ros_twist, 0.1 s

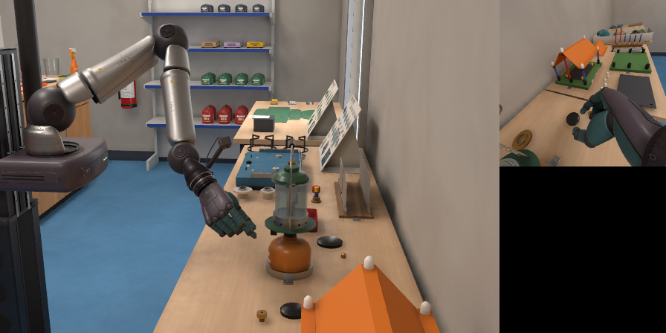R 577 -169 167, 70 7 -71, 11 -99 1, 18, tips 15 24 124, 15 70 125, 7 44 74, -10 40 66, -21 40 59. Base. Camera 679 -1325 632, -9 96 -27, 100 9 0

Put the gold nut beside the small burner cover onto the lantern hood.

twist: {linear: {x: -0.010, y: -0.239, z: -0.188}, angular: {x: 0.00, y: 0.00, z: 0.00}}
gripper: {position: 0.018}
thumb: {thumb_x: 0.000, thumb_y: 0.000, thumb_z: 0.000}
index: {index_x: 0.000, index_y: 0.000, index_z: 0.000}
middle: {middle_x: 0.000, middle_y: 0.000, middle_z: 0.000}
ring: {ring_x: 0.000, ring_y: 0.000, ring_z: 0.000}
little: {little_x: 0.000, little_y: 0.000, little_z: 0.000}
cmd_vel: {linear: {x: 0.000, y: 0.000}, angular: {z: 0.00}}
